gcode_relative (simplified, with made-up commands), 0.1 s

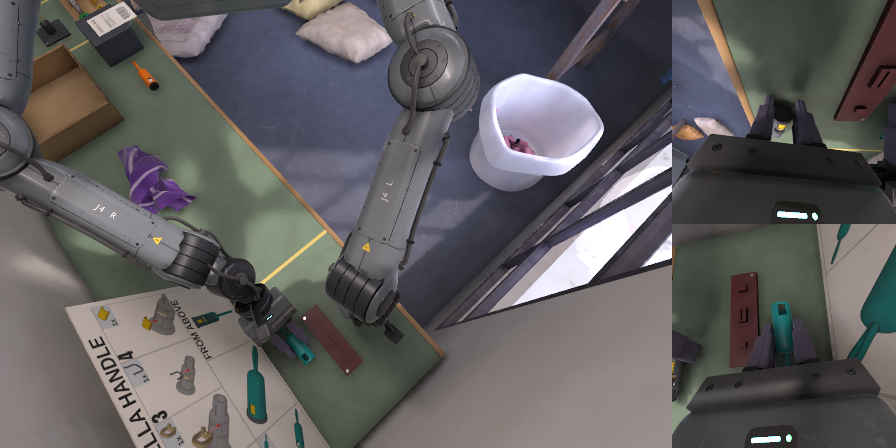R 643 35 21, 57 41 -71, 58 -81 0, 26. L 554 165 17, -24 -9 -97, 35 -94 0, 28. Base. Camera 680 122 779, -35 4 -94, 14 99 -1

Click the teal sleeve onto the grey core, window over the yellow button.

T1 G91 G1 X-1.0 Y-0.2 Z12.0 A0.0 B0.0 C0.0 S0.0
T2 G91 G1 X0.0 Y0.1 Z9.0 A0.0 B0.0 C0.5 S0.0
